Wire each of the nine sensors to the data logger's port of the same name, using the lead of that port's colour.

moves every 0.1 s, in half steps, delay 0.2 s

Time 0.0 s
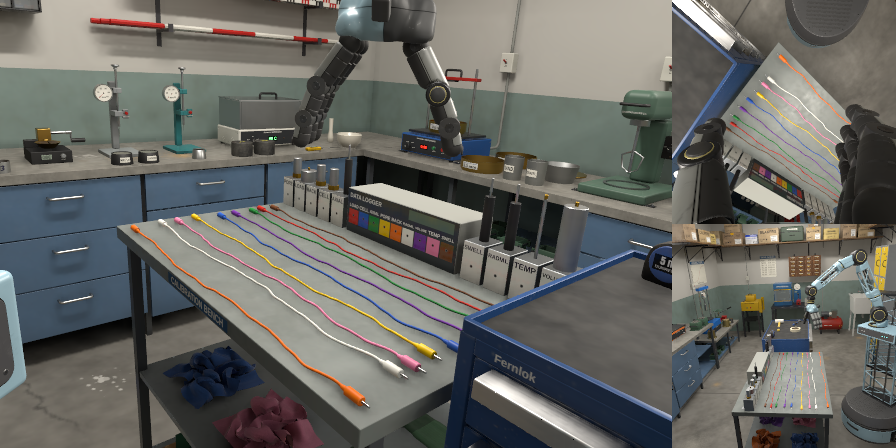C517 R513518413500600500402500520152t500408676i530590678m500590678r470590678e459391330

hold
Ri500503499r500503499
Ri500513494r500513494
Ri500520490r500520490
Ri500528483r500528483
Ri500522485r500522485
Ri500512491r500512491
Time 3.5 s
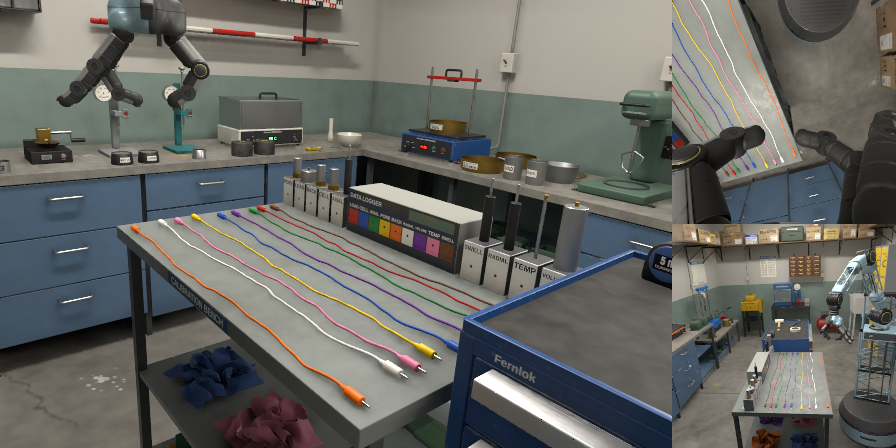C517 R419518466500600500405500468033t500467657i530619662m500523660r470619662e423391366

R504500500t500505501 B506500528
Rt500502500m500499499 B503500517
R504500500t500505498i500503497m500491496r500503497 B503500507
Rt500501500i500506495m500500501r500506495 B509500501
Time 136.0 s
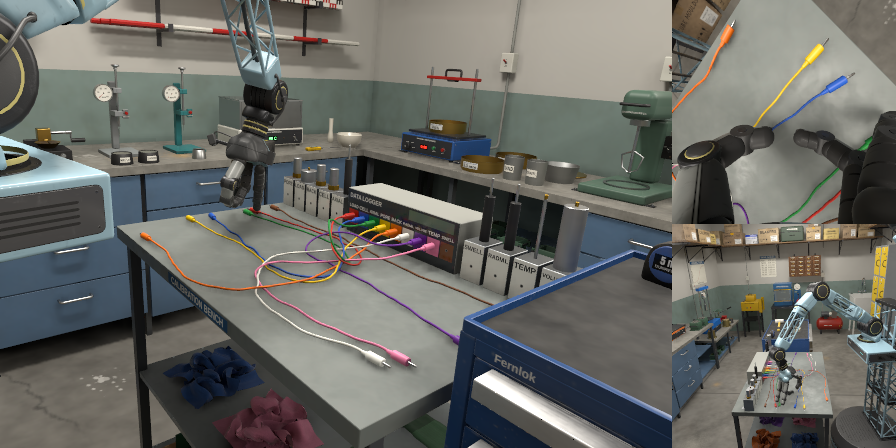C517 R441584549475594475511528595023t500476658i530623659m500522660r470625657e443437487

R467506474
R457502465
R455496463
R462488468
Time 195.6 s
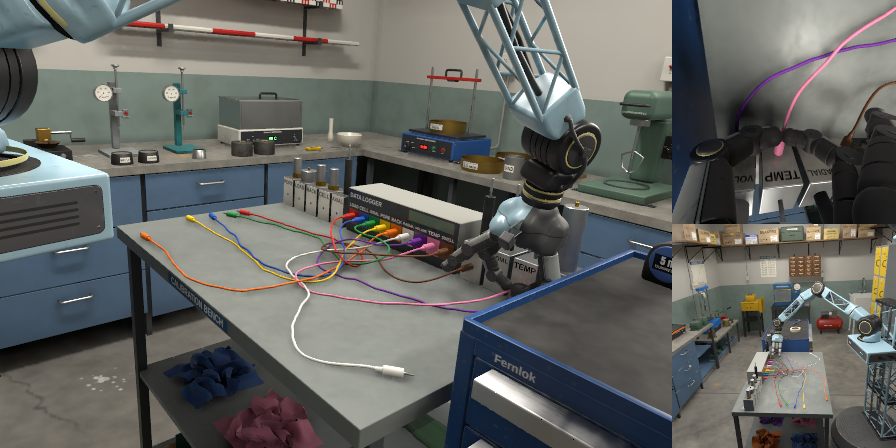C517 R580588458495597523429480568000t500486659i530610669m500508661r470610668e508450392

hold
R509496509t500502498i500502498m500497498r500501499
R505496505t500497498i500508495m500503499r500507495
R498496498t500492500i500513490m500511500r500512491
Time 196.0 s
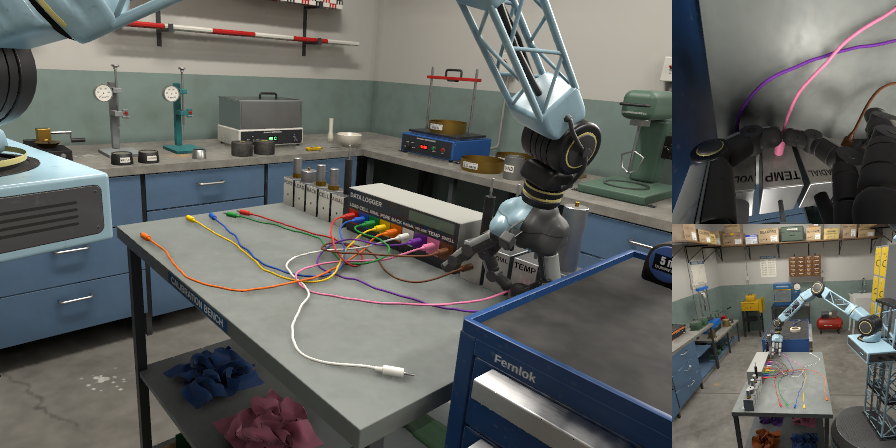C517 R580588458496597523429481568000t500486659i530610668m500508661r470610668e508449393

R489496489t500490500i500512490m500513500r500512491
R484494484t500491500i500505495r500509493
R484494484t500495499i500506495
R486488486
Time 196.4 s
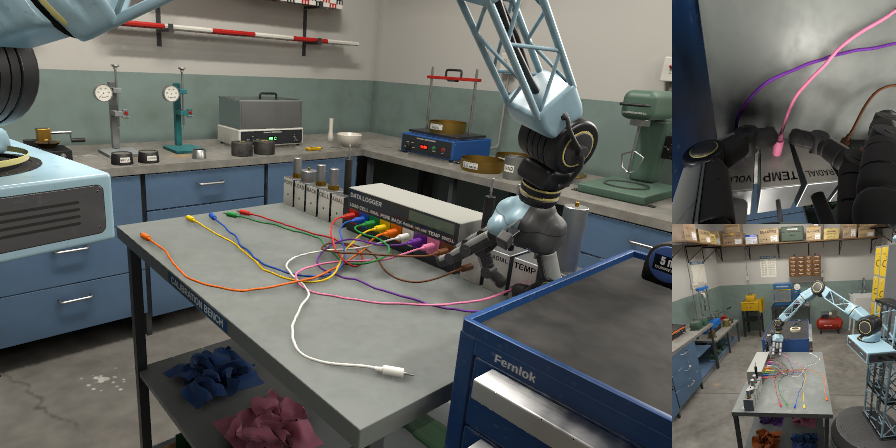C517 R578587457496597523428481567019t500478659i530619662m500519660r470623658e506447391

R484480488t500500499i500504497m500501500
R478472483500504500500i500503497
R469466474498510500500
R453468459496520502500
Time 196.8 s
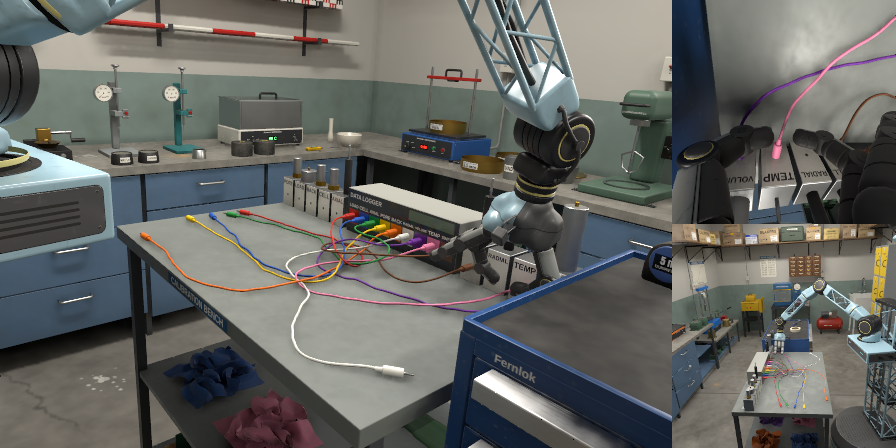C517 R575584454497597523429481568022t500476657i530623659m500521660r470625657e503442388

R439476445494530503500
R428484434494542503500
R419490427492548503500
R414494424490550503500
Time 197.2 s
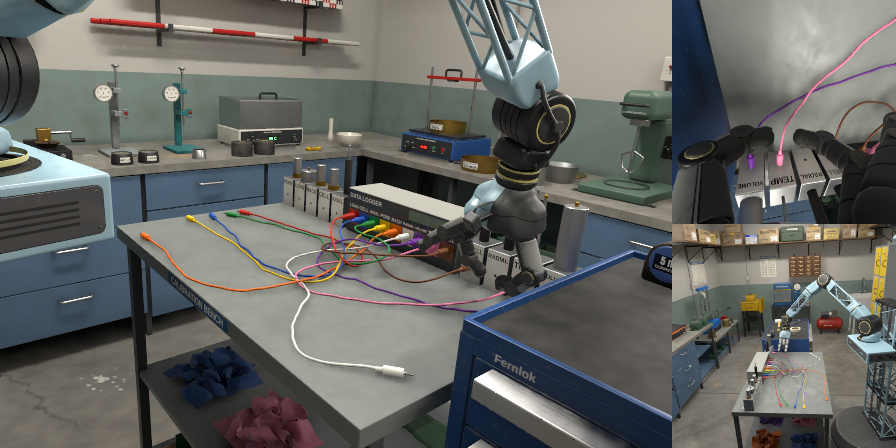C517 R563579443500598520445483582022t500476657i530625657m500521660r470625657e494428386

R414494422491550505500
R414494424493552507500
R416494422493552507500
R416494422493552507500
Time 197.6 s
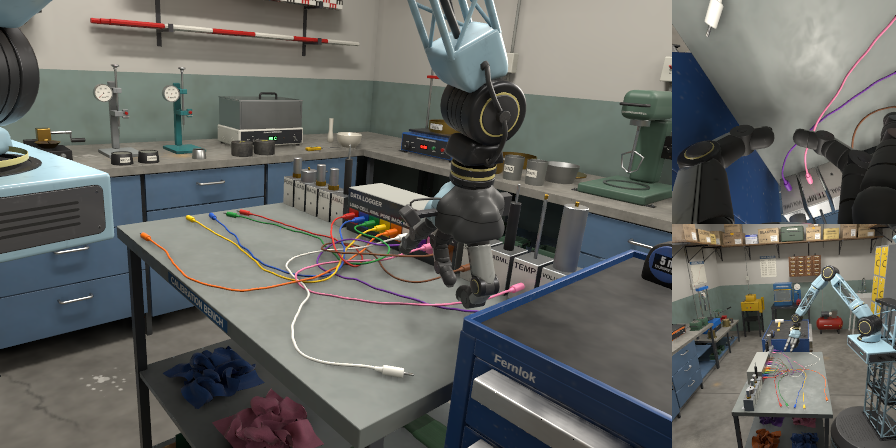C517 R545577427504599514480487597022t500476657i530625657m500521660r470625657e481415388

R416494424493550507500
R421494429493546509500
R432496438495542509500
R450498454497532506500
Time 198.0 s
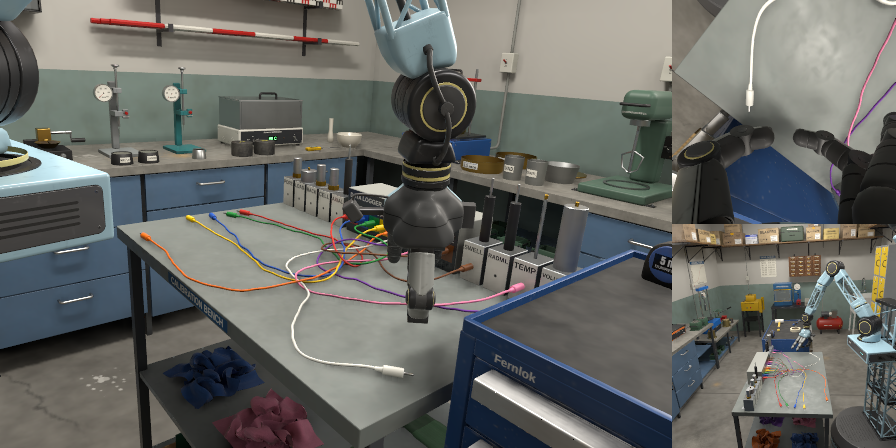C517 R527576410504600509517491598022t500476657i530625657m500521660r470625657e471406389

R468498470497520504500
R484498486
hold
hold
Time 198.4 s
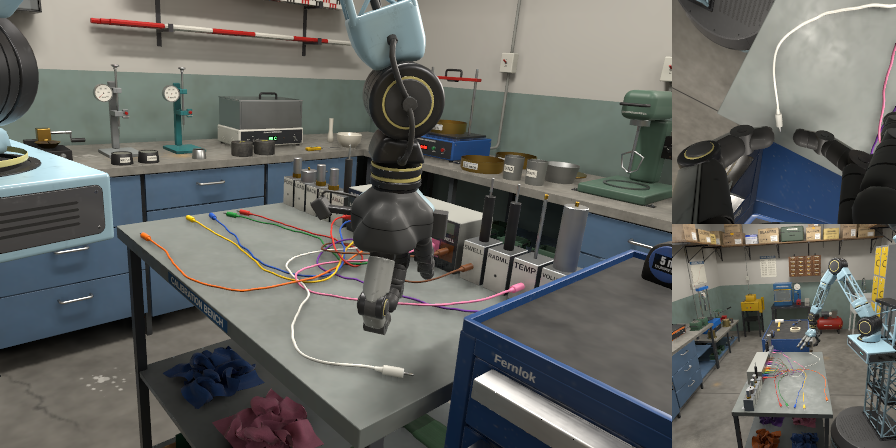C517 R520576403503600506534493594022t500476657i530625657m500521660r470625657e467403389

R500500500500500500500
hold
R500502500
R500510500500498500500
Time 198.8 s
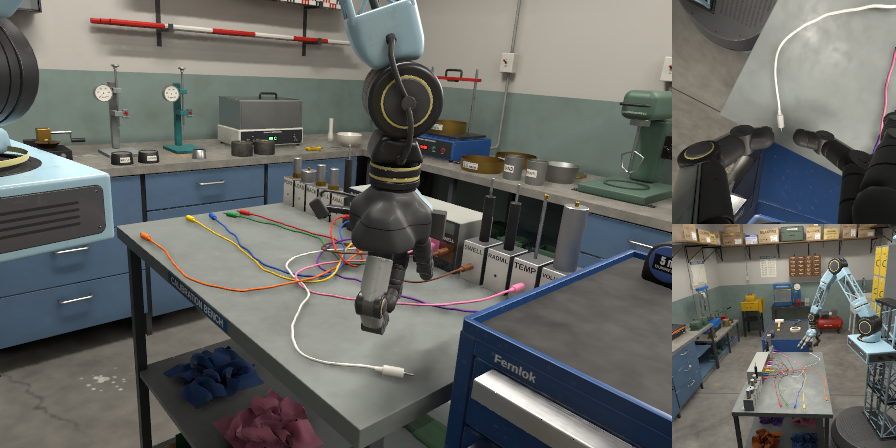C517 R520576403503600506534493594022t500476657i530625657m500521660r470625657e467403389

R500522500498494502500
R500542500498490502500
R500558500496486500500
R498566498496486500500
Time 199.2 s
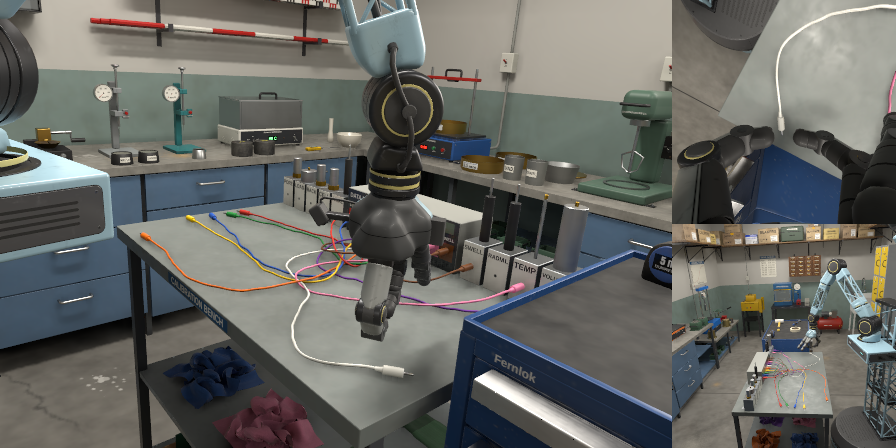C517 R519581403501600506530494595022t500476657i530625657m500521660r470625657e472406390

R498562498496488500500
R498550498498492500500
R498536500498496500500
R498520500
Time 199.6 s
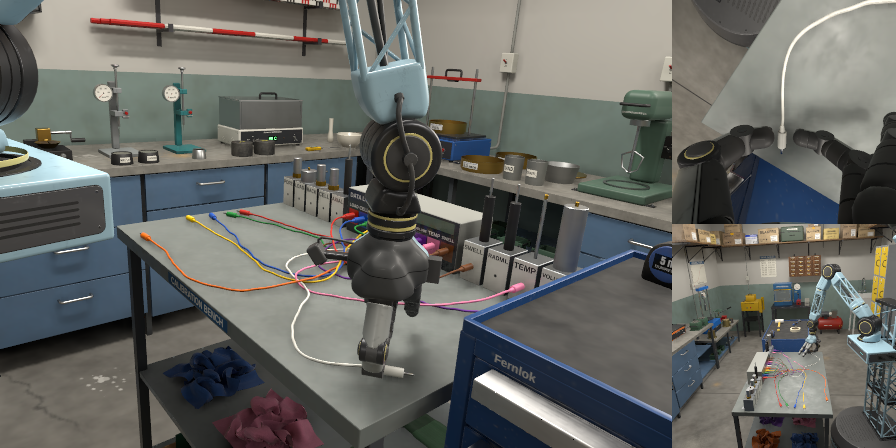C517 R519593403500600503522497597022t500476657i530625657m500521660r470625657e482415392

R500510500
hold
R500502500t500500501
hold
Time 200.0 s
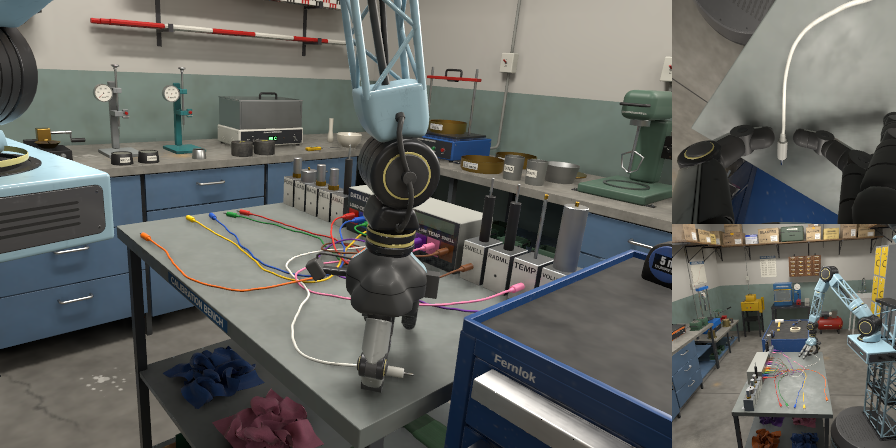C517 R519596403500600503522497598022t500476657i530625657m500521660r470625657e484417393

hold
R500498500t500503501m500497500
R500494500t500504501m500495500
Rt500504500
Rt500504500m500495500
Rt500504500m500495500
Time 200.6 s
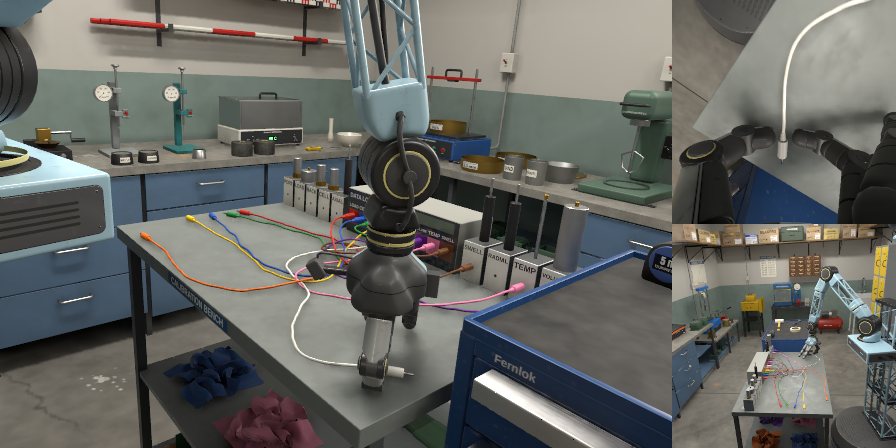C517 R519596403500600503522498598016t500479658i530625657m500518660r470625657e484417393

Rm500495500
Rt500504500m500495500
Rt500504500m500495500
Rt500504500m500495500
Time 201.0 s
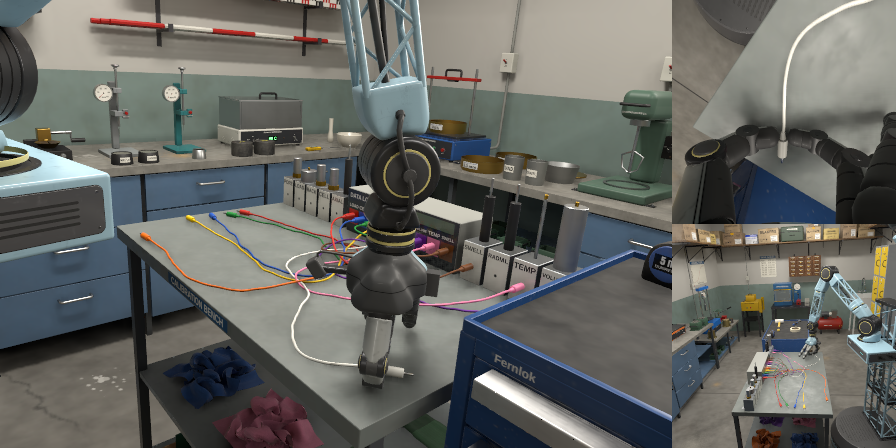C517 R519596403500600503522497598007t500483658i530625657m500513660r470625657e484417393

Rt500505499m500496500
Rt500500499m500499499
R500498500t500502498i500496504m500496497r500497502
R500492500i500493506r500494505
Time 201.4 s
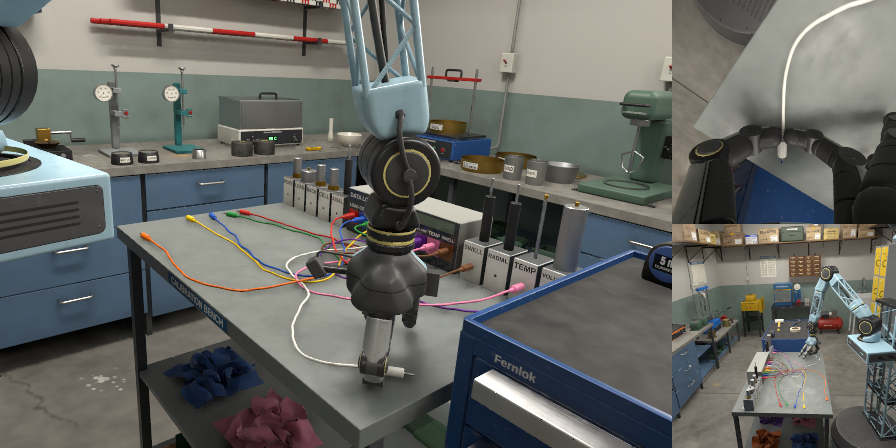C517 R519595403500600503522497598000t500486659i530625657m500509661r470625657e484417393

R498484500t500503498i500493506m500495497r500493506
R498474500i500493506m500494497r500492506
R500470500t500504498i500492506r500492506
R500480500i500492506m500493496r500492506
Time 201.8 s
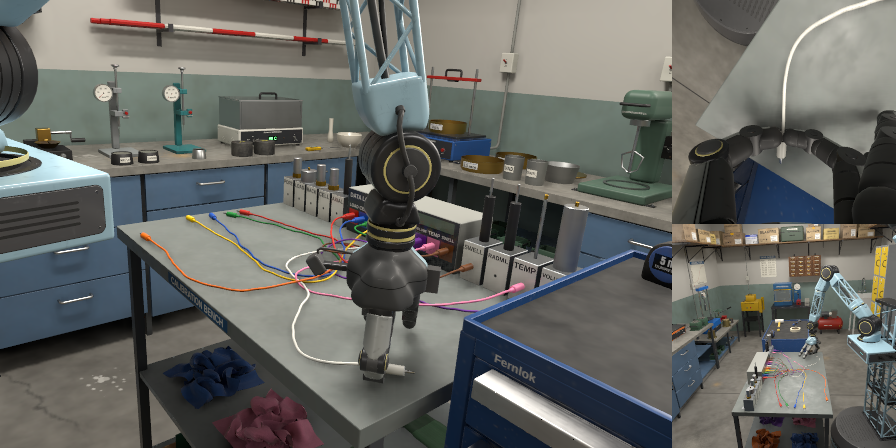C517 R519593403500600503522497598000t500486658i530618662m500508660r470619662e481414393

R500492500i500493505r500492505
Rt500502499i500494504m500496498r500492505
Ri500498501m500497499
R500498500500498500500t500501500i500501499r500496502
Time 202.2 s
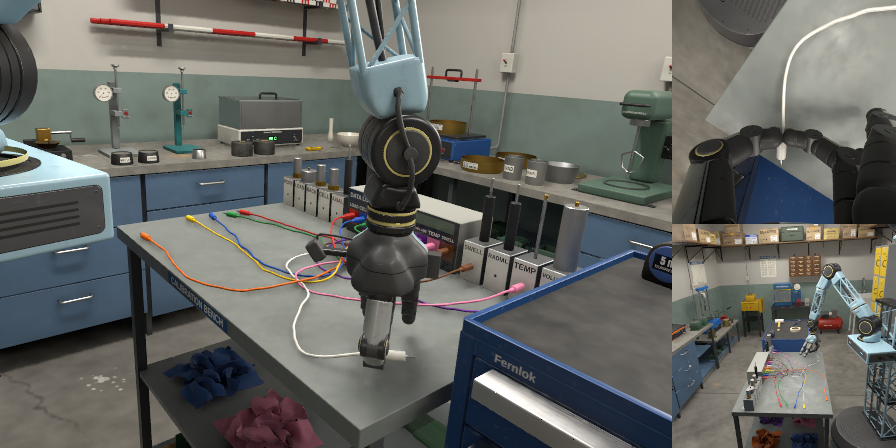C517 R519590403500600503522497598000t500486657i530610669m500508660r470609669e479412393

R502490504502496500500r500501500
R505478507504494498500i500501499r500503498
R514464518508488499500r500504498
R524456535508480499500e479484478
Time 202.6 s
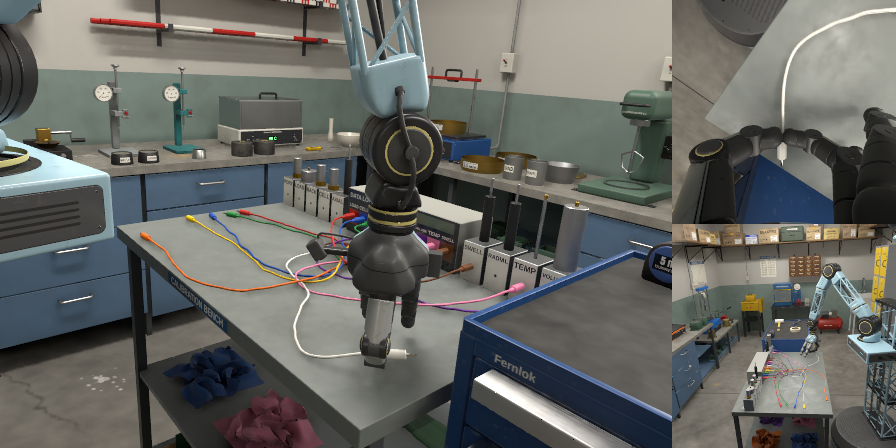C517 R519588403500600503520497598000t500486658i530610669m500508660r470606671e477411391

R543462559508468501500i500501499r500502498e493494491
R556470580508458501500m500498498r500502499e512510501
R566482593506452503500i500502498r500502498e531526504
R570492598506448503500i500503498r500503498e546538511
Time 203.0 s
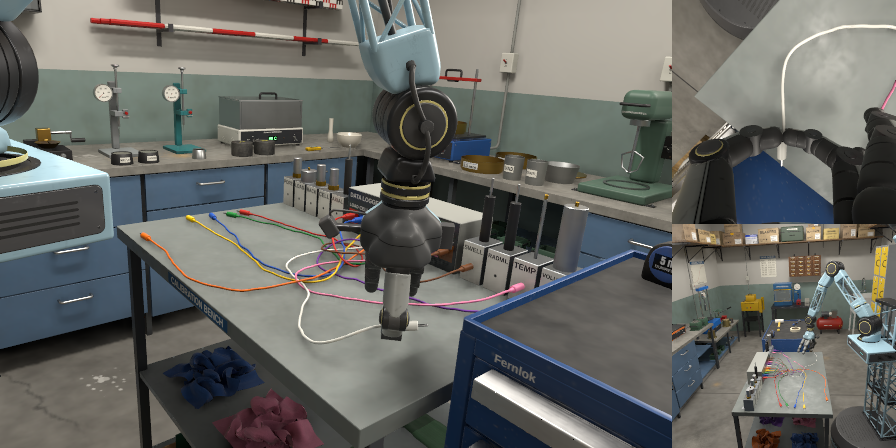C517 R526580413499600509501491600000t500486658i530609669m500508660r470609669e476410389

R573500602504448503500e553550518
R573502604504448503500i500503498m500498499r500503498e557556523
R571508602504448503500
R570516598504452503500i500502499
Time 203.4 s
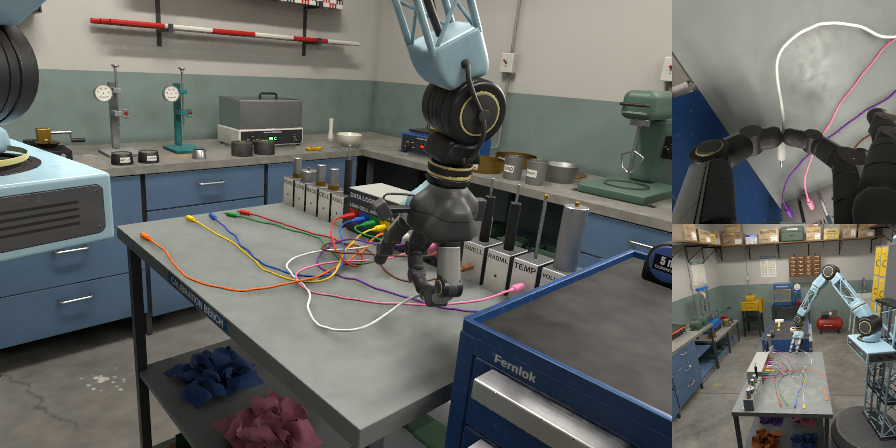C517 R541579433493599510465488593000t500486658i530612666m500508660r470612667e486419392

R567526587505460505500r500502499
R564530575505468507500
R553532558505480509500
R546530543505490509500
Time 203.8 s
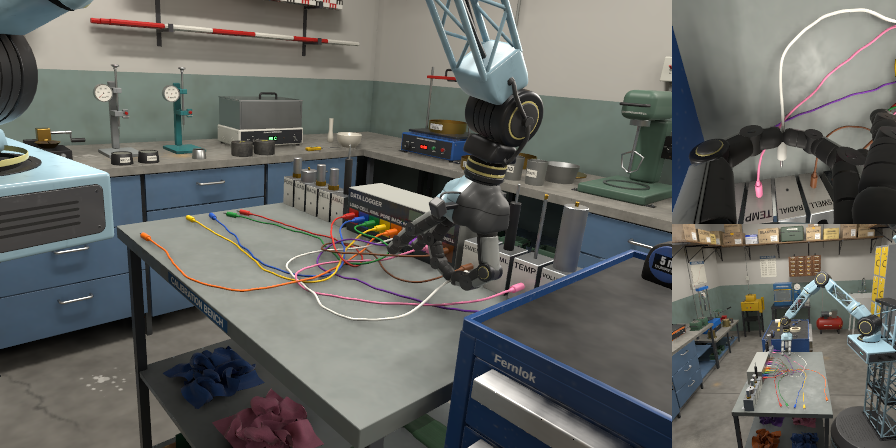C517 R555582453485598510437483576000t500486658i530615665m500508660r470615665e500436398

R532522528503496508500i500500499r500501499
R520512518502500504500
hold
hold
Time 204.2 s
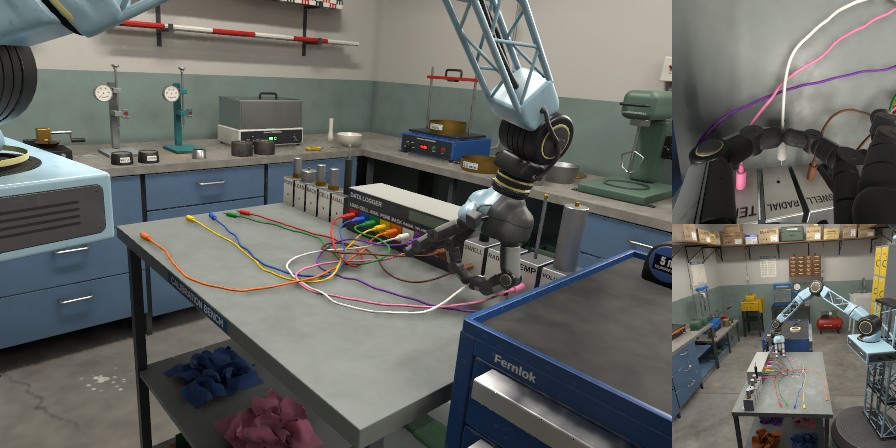C517 R564588461477597510433476570000t500486658i530614665m500508660r470615665e507448401

R500500498i500501500
Rr500499500
R500500500
R507498505
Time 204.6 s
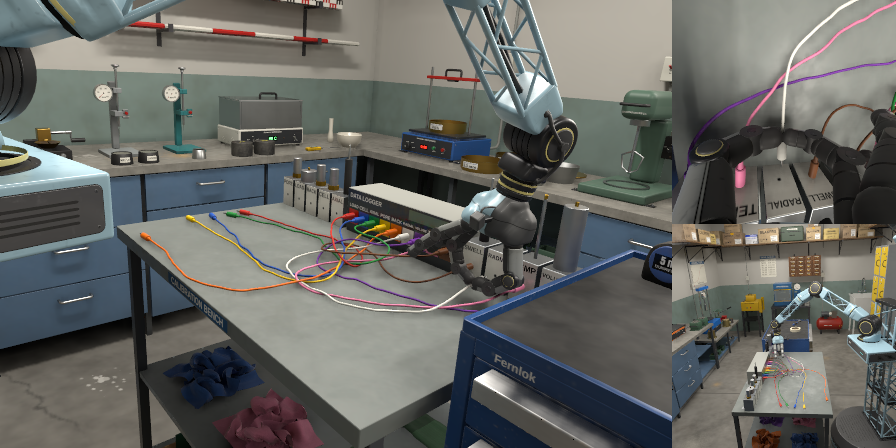C517 R564588462477597511433476571000t500486658i530615664m500508660r470616664e507448401

R516498512
R520500518
R520500516
R516502512
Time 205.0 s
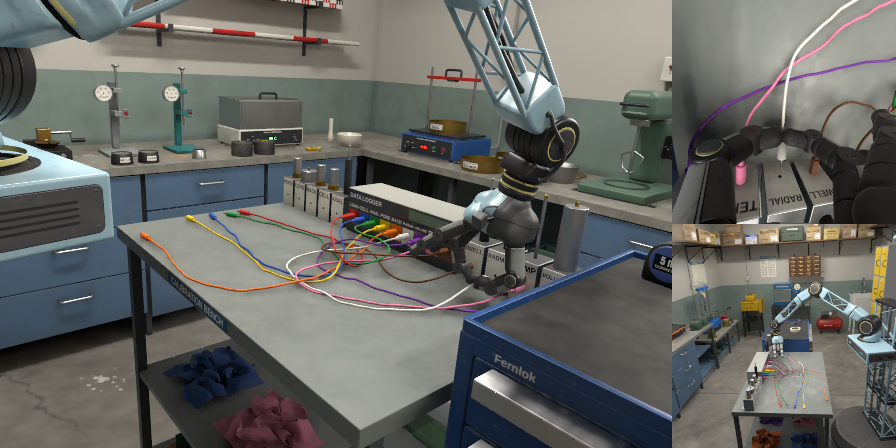C517 R566588463477597511433476571000t500486658i530615664m500508660r470615664e508450403

R509506509
R505510509
R505508509
R505506507
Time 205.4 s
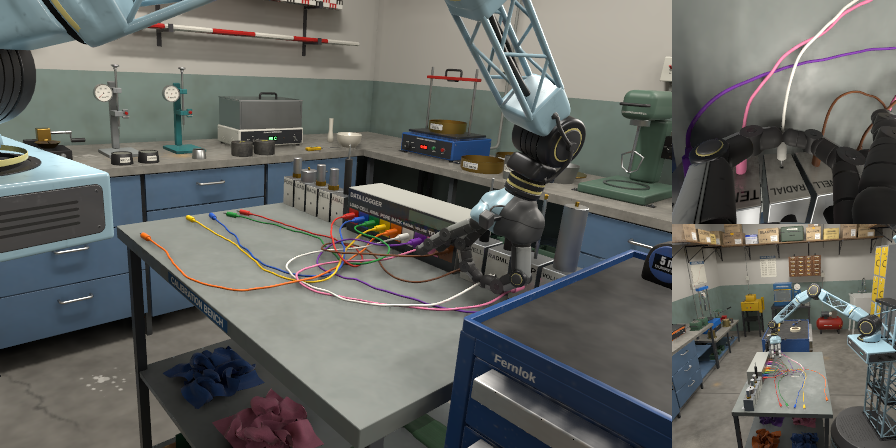C517 R569589466477597511434476571000t500486658i530615665m500508660r470615664e509453405

R507504507502498498500
R505502507509498491500
R503500508516496484500
R500498504520496479500
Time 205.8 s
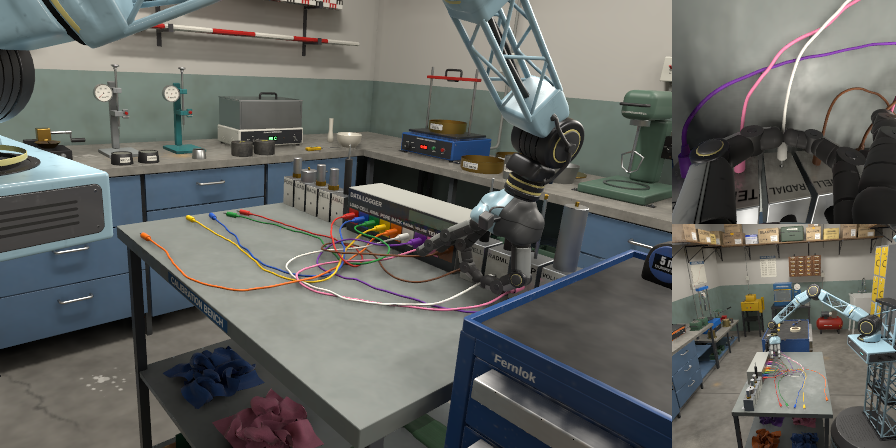C517 R570589467479597512433477571000t500487658i530615665m500509660r470615664e508452404

R501496506520498479500
R503496506514498486500
hold
R505496505
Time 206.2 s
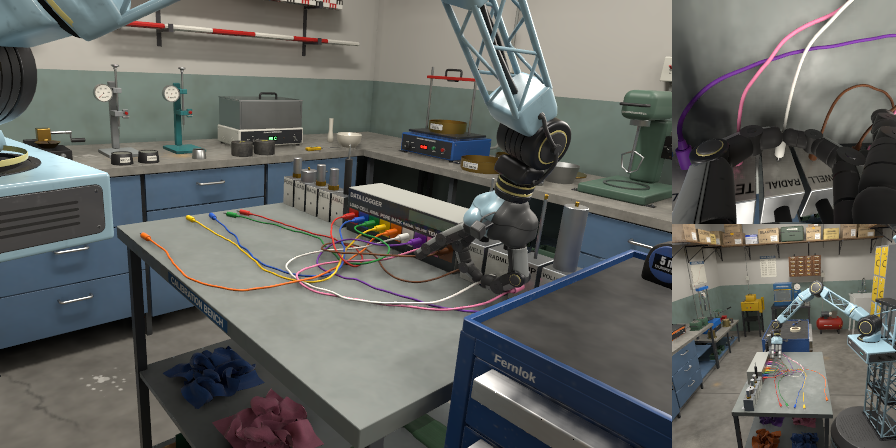C517 R570589468492597524429478567000t500486659i530615665m500508660r470615664e506447396

hold
hold
hold
R505498505
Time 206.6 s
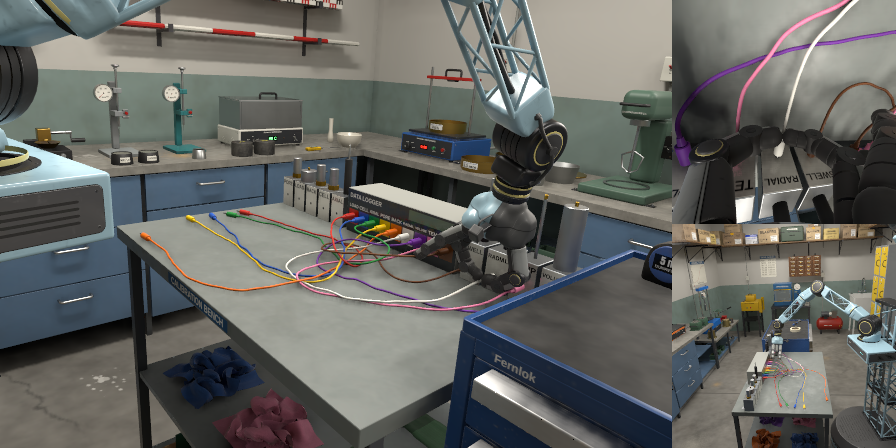C517 R570588468493597525429478566000t500486659i530615665m500508660r470615664e506447396

R507496507
R509496509
R509494511
R512494513
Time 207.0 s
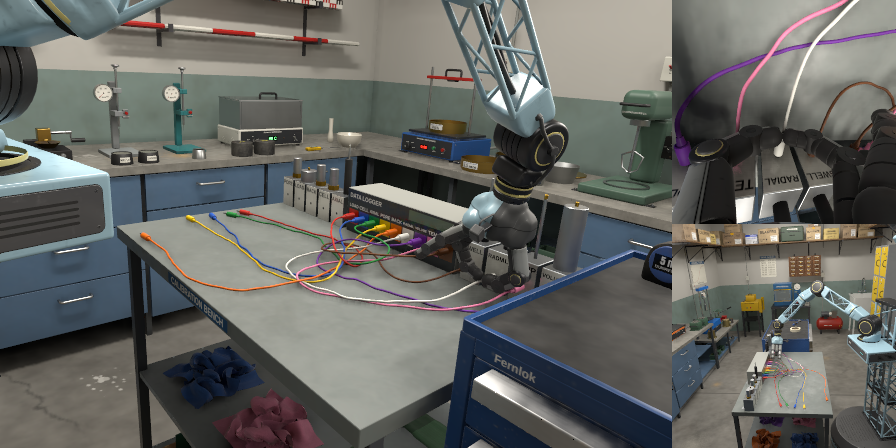C517 R570588468493597525429477567000t500486659i530615665m500508660r470615664e506447396

R514494514
R516494516
R516494516
hold
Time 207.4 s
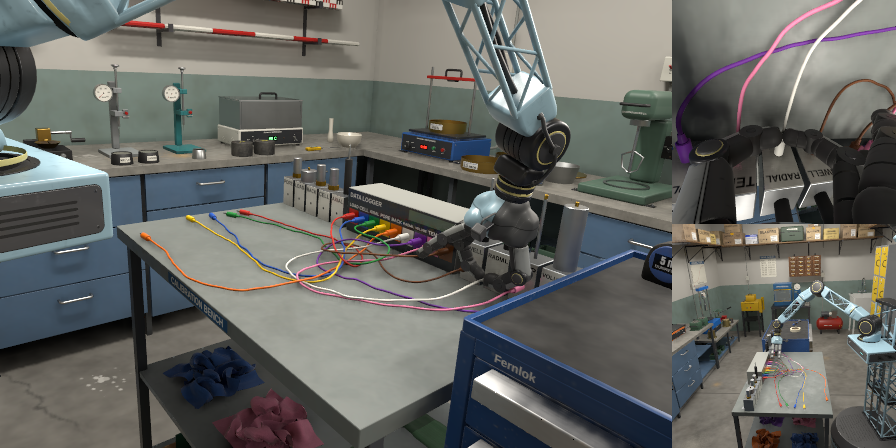C517 R571588469493597525429477567000t500486659i530615665m500508660r470615664e507448397

hold
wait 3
R509496509
R505496505t500499499i500503498m500502500r500503498
R498496498t500494500i500507495m500509500r500506496
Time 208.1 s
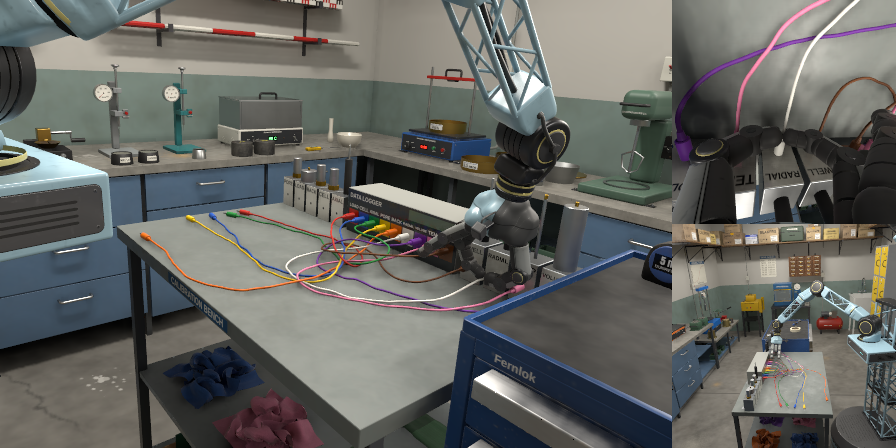C517 R571588469493597525429478567000t500486659i530615665m500509660r470615664e507447397

R489496491t500490500i500508493m500513500r500509493
R484494486t500490500i500506495
R484494484t500494499
R486488486t500497499
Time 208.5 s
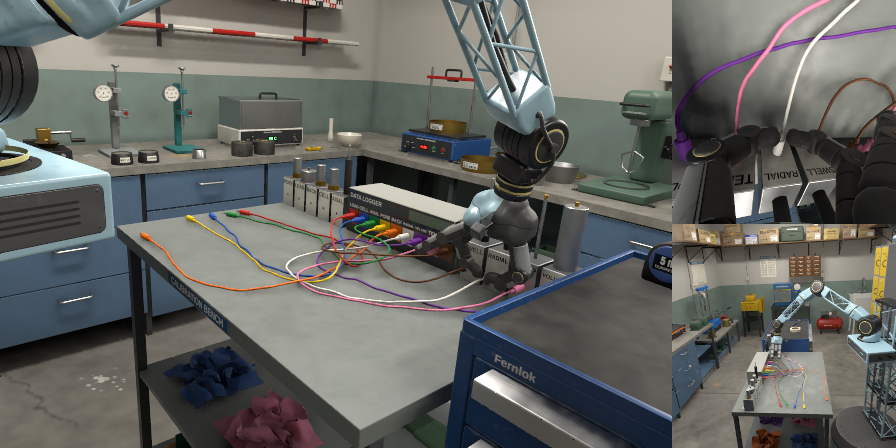C517 R570588468493597525429478566015t500480659i530622659m500517660r470622659e506445395

R485482490
R481472492500498500500
R471468497500496500500
R457470513498488500500
